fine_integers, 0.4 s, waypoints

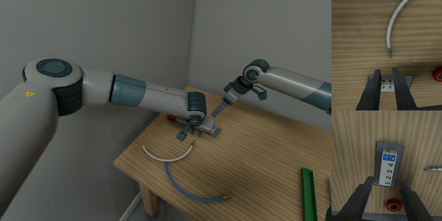R 612 -444 942, 31 19 -93, -53 85 0, 56. L 531 -295 921, 31 -31 -90, 71 70 0, 22. Camera 136 -30 1449, 72 -23 -66, -30 -95 0
61201,-44355,94156,-7704,26709,1464,5582,53129,-29544,92145,10479,25066,-2385,2232

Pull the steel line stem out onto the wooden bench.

done
